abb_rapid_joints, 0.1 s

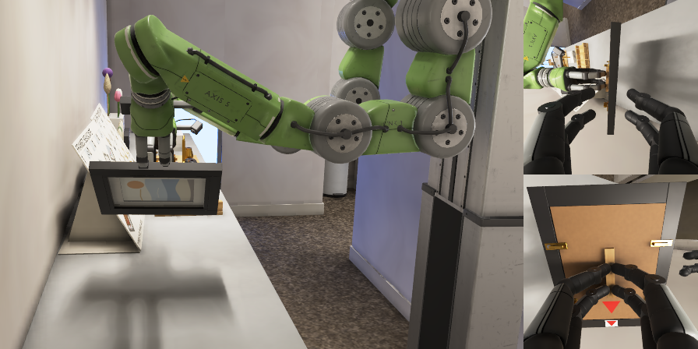R joints 6 4 47 67 109 -149 -13, 533 -72 232, 0 69 -73, 1 73 69, 0, tips 18 -7 144, 18 8 145, -18 8 145, -18 -9 145. L joints 6 -1 76 43 114 -150 -11, 534 63 321, -1 -73 -68, 0 68 -73, 45, tips 18 30 146, 18 -30 147, -18 -31 147, -18 30 147. Torso joints 771. Base. Camera 489 1090 510, -14 -96 -23, -99 13 4
T_ROB_R: MoveAbsJ [6.0,3.8,46.6,66.7,108.9,-149.0,-13.3], vmax, fine, tool0;
T_ROB_R: g_MoveTo 0.0;
T_ROB_R: Set_thumb [18.4,-6.8,144.4];
T_ROB_R: Set_index [18.4,8.3,144.9];
T_ROB_R: Set_middle [-18.4,8.4,144.9];
T_ROB_R: Set_ring [-18.4,-9.4,145.4];
T_ROB_L: MoveAbsJ [6.2,-0.8,76.0,43.2,113.9,-149.6,-10.5], vmax, fine, tool0;
T_ROB_L: g_MoveTo 44.5;
T_ROB_L: Set_thumb [18.5,30.2,146.4];
T_ROB_L: Set_index [18.4,-30.3,146.6];
T_ROB_L: Set_middle [-18.4,-30.7,146.7];
T_ROB_L: Set_ring [-18.4,30.4,146.6];
Set_torso [771.0];
Set_base [0.0,0.0,0.0];

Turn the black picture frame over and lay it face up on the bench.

T_ROB_R: MoveAbsJ [6.1,3.7,46.7,66.6,109.1,-149.1,-13.2], vmax, fine, tool0;
T_ROB_R: Set_thumb [18.3,13.0,132.8];
T_ROB_R: Set_index [18.4,-21.7,125.7];
T_ROB_R: Set_middle [-18.4,-20.5,126.6];
T_ROB_R: Set_ring [-18.4,21.9,125.6];
T_ROB_L: MoveAbsJ [5.7,-1.1,75.0,44.4,112.9,-148.5,-11.7], vmax, fine, tool0;
T_ROB_L: g_MoveTo 44.7;
T_ROB_L: Set_index [18.4,-31.0,146.5];
T_ROB_L: Set_middle [-18.4,-30.5,146.7];
Set_base [0.0,0.1,0.0];
